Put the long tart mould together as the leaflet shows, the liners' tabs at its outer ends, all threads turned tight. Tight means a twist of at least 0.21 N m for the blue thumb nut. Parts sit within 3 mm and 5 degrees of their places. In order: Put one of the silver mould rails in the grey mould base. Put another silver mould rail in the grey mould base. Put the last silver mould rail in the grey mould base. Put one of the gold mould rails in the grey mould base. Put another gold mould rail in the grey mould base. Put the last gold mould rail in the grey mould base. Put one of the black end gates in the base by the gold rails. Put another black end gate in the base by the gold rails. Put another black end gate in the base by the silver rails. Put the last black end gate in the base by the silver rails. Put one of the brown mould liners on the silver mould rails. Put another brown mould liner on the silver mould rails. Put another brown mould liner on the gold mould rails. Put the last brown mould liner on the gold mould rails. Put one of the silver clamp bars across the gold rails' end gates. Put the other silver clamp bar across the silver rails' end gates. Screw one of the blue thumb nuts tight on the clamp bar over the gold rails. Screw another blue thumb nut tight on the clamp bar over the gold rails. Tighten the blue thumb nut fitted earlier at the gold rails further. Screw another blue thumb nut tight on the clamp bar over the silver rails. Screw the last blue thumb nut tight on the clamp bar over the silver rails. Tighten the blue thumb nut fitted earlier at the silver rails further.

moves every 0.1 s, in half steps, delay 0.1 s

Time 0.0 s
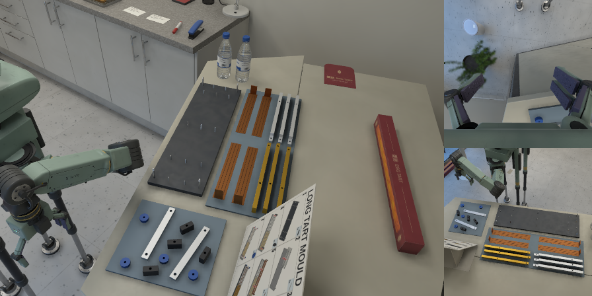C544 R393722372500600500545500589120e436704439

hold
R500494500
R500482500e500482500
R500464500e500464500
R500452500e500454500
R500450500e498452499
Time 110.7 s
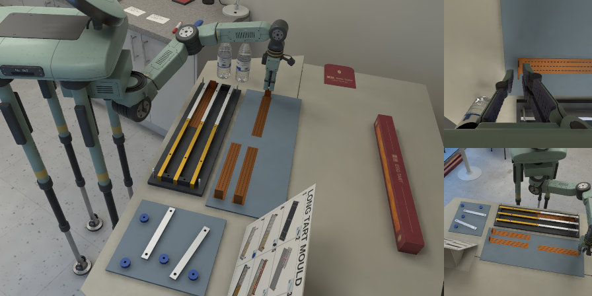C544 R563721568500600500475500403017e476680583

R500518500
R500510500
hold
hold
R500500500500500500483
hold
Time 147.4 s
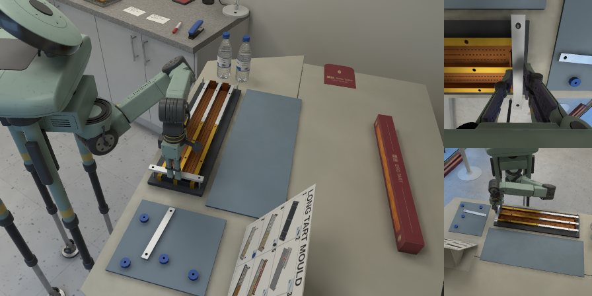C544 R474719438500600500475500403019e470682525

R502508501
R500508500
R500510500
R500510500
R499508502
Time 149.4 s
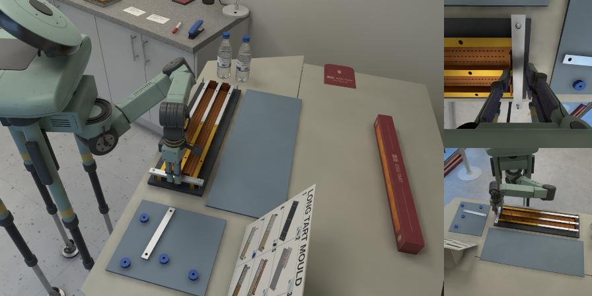C544 R474721439500600500475500403029e470683526

R491468448500552500500
R488484429500570500500
R485496422500578500500e541490421
R484500419500582500500e535488420
R484500419500584500500
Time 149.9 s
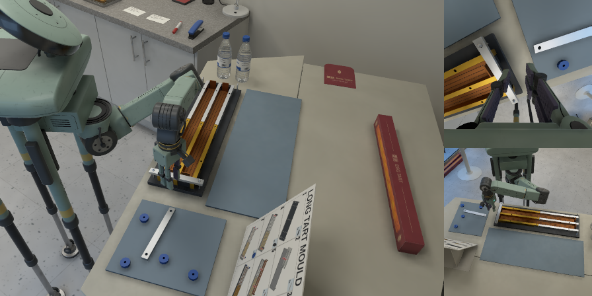C544 R472715425500600500433500426029e479681510

R485500418500584500500
R487502419498580499500e525504416
R484502417497582501500e514492418
R485504422498580499500
R487520433498568499500
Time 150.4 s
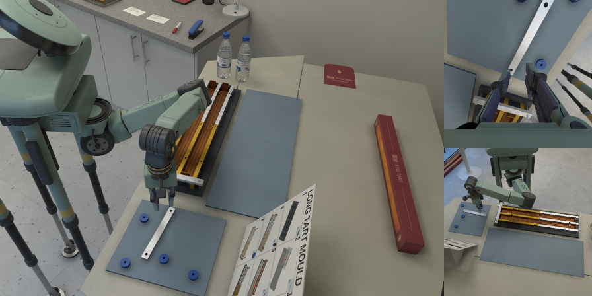C544 R467715403500600501400500494030e487681486

R490538447498554499500
R495546472499530502500e506514480
R498546492e497494508
R502528501498500499500e495490514
Re497494508
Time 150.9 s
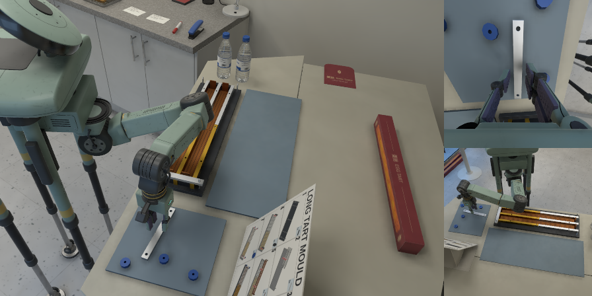C544 R465724391499600501406499534030e489684476

R500500500
hold
R500502500
R500514500
R500528500
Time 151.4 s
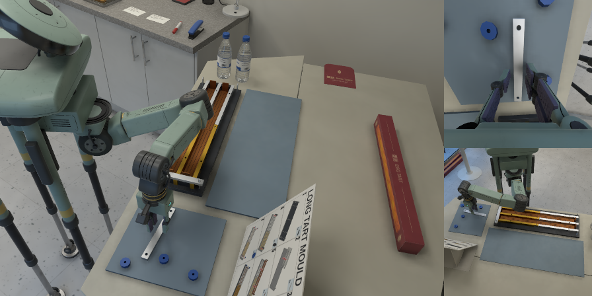C544 R465726391500600500406500534030e489683477

R500530500
R500524500
R500512500
hold
hold
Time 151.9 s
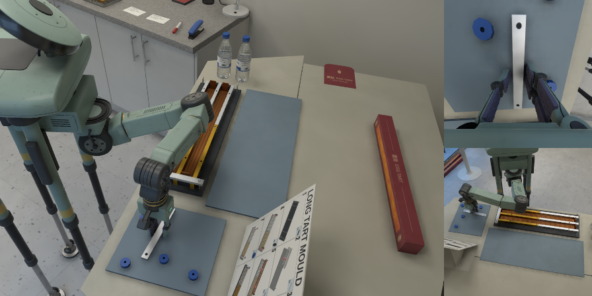C544 R465731391500600500406500534029e490686477

R500500500500502500470
hold
R500500500500500500500
hold
hold
hold
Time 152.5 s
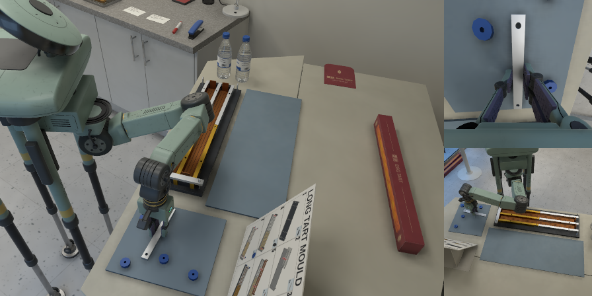C544 R465731391500600500406500534020e490686477

hold
hold
hold
hold
R500478500
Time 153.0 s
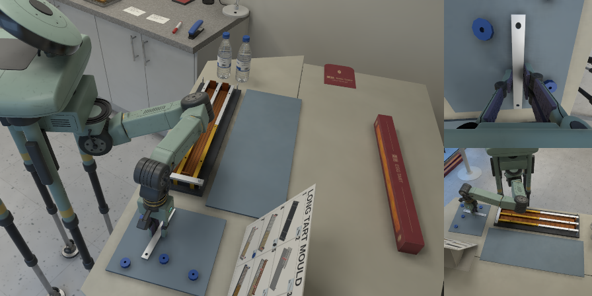C544 R465731391500600500406500534019e490686477

R499454502500498500500
R502430508500494500500
R505420521500484500500
R512438549500464500500
R518466577500444500500
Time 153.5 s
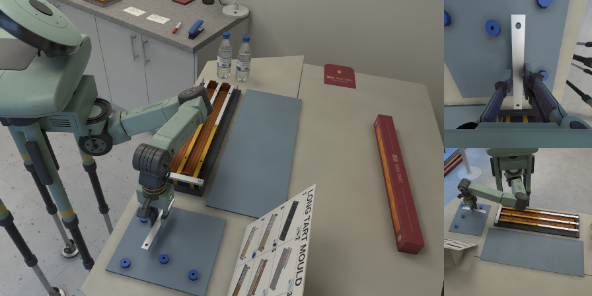C544 R466718393500600500404500529019e487679479

R524486601500426500500
R528494613502416501500
R527498614502416501500
R527500614502416501500e441496617
R527500617502414501500
